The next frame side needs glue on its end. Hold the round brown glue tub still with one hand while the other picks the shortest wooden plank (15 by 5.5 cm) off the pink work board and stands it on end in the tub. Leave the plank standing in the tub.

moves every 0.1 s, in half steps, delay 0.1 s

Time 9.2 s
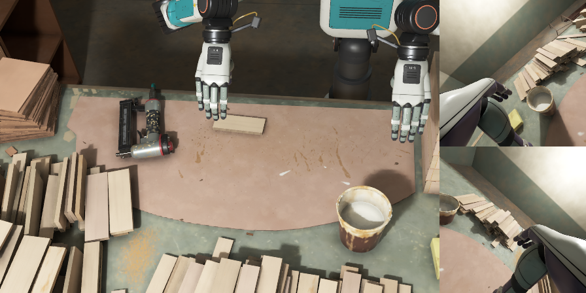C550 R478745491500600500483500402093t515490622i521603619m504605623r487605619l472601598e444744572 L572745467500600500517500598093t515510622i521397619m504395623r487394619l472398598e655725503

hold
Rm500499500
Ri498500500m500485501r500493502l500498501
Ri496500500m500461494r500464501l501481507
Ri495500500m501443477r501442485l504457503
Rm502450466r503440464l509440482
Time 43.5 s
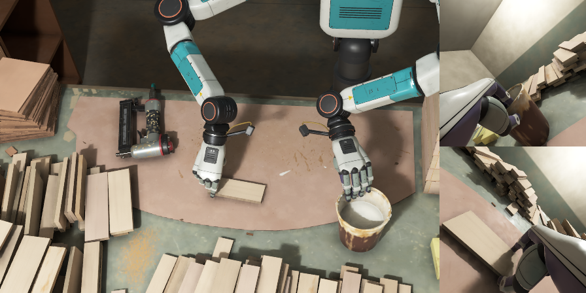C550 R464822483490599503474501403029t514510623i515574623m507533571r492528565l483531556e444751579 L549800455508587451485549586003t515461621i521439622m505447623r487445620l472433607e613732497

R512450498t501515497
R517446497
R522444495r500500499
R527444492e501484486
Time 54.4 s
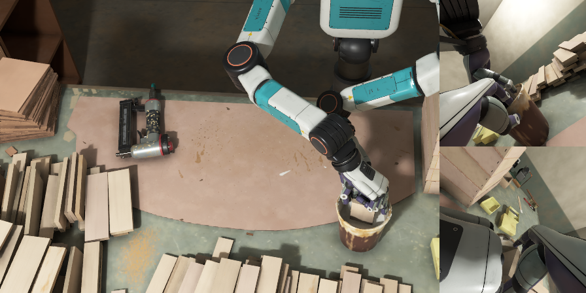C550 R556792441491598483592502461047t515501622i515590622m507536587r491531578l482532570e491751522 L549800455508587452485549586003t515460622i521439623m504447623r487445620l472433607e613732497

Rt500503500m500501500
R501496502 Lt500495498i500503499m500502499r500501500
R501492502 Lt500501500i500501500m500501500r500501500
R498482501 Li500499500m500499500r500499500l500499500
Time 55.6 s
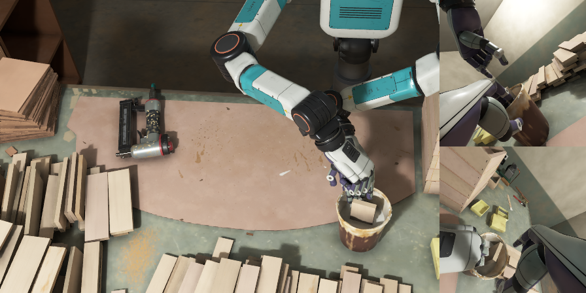C550 R545774443493599488586500448044t515504622i515590622m507537587r491531578l482532570e484744524 L549800456508587451485549586028t515472622i521426623m504433623r487432620l472423607e613732497

R428478519506520494500 L498470505i500503500l500499500
R428480519506522494500 L498456508i500503500l500501500
R428482522506522494500 L498444513i500503500l500502500e504462503
R428482522506520494500 L499436519l500502500
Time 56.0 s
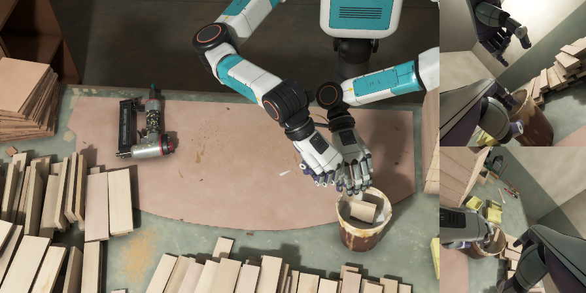C550 R529770447495600493576499435044t515504622i515590622m507537587r491531578l482532570e473742531 L548792457508587451485549586031t515475622i521428623m504430623r487429619l472423607e614728497

R427482520506520494500 L495430528l500502500
R433484519507520496500 L493432533l500503501
R441486517505518497500 L494436535e499458507
R455488514503514496500 L497446531l500502500
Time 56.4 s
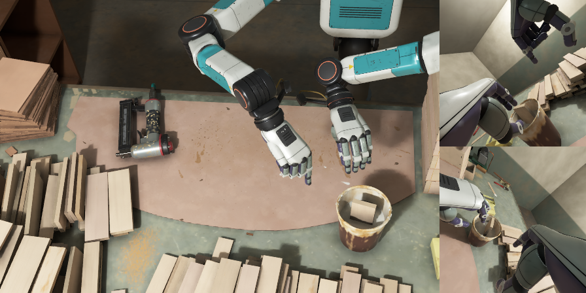C550 R513766452498600498565500424044t515504622i515590622m507537587r491531578l482532570e464741539 L547777463508587451485549586030t515475622i521430623m504430623r487429619l472426608e616720498

R469490510503508496500 L497462523
R484496504503504498500 L499480510l500501500
R496498500 L499492503
R500498500
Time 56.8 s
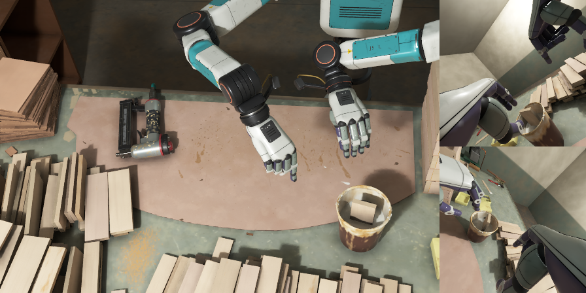C550 R507765453501600500560500420044t515504622i515590622m507537587r491531578l482532570e461740543 L547770467508587451485550586030t515475622i521430623m504430623r487429619l473427608e615714499

hold
L501500502
hold
hold
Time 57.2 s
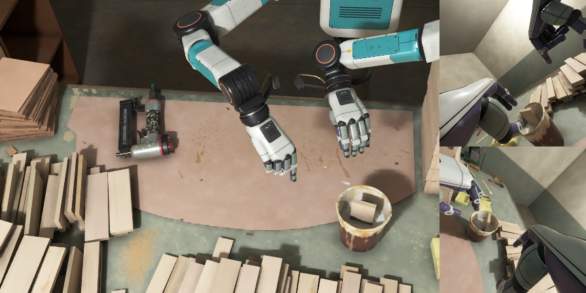C550 R507765453500600500560500420044t515504622i515590622m507537587r491531578l482532570e461740543 L547770468508587451485550586030t515475622i521430623m504430623r487429619l473428608e615714499

hold
hold
hold
hold
